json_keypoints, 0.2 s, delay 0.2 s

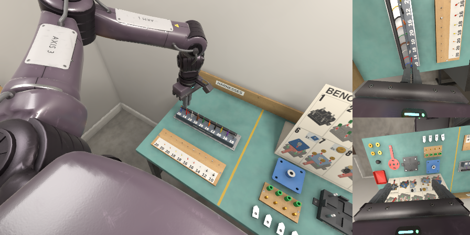R 482 -352 322, 0 0 -100, 0 100 0, 110. L 511 267 107, 0 0 -100, -97 25 0, 4. Base. Head 35 54. Camera 116 42 640, 47 33 -81, 57 -82 0
{"right": {"points": [482.5, -352.4, 442.1, 482.3, -417.3, 322.0, 482.2, -287.3, 322.1]}, "left": {"points": [511.6, 267.3, 227.1, 499.8, 270.1, 107.1, 523.0, 264.2, 107.0]}, "base": [0.0, 0.0, 0.000], "head": [0.610, 0.949]}

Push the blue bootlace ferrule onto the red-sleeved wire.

{"right": {"points": [482.2, -352.7, 442.0, 482.0, -417.6, 322.0, 482.0, -287.6, 322.1]}, "left": {"points": [511.3, 267.4, 219.5, 501.7, 269.7, 99.4, 521.1, 264.8, 99.5]}, "base": [0.1, 0.0, 0.000], "head": [0.608, 0.949]}
